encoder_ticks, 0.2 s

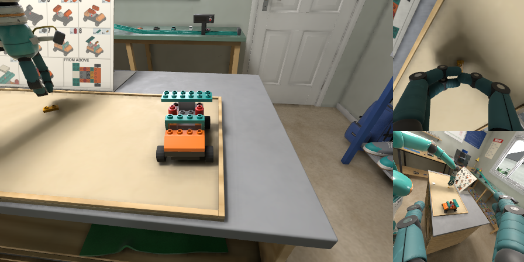R joints 11 56 53 139 124 -74 53, 290 -242 407, 45 86 -23, 84 -33 43, 126, tips 0 -75 146, 12 74 147, -12 74 147. L joints 89 61 -98 57 -72 68 -132, 580 405 50, 0 1 -100, -81 -59 -1, 0, tips 0 7 129, 12 -3 130, -12 -3 130. Torso joints 472. Base. Head 5 35. Camera 196 8 239, 81 7 -58, 9 -100 0
2171,2689,2646,3624,3455,1210,2647,126,0,-75,146,12,74,147,-12,74,147,3066,2740,933,2701,1233,2822,545,0,0,7,129,12,-3,130,-12,-3,130,472,0,0,2048,2106,2452

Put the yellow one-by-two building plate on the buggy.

2171,2688,2646,3624,3455,1210,2646,126,0,-75,146,12,74,147,-12,74,147,3053,2724,936,2674,1239,2823,531,0,0,7,129,12,-3,130,-12,-3,130,472,0,0,2048,2107,2451
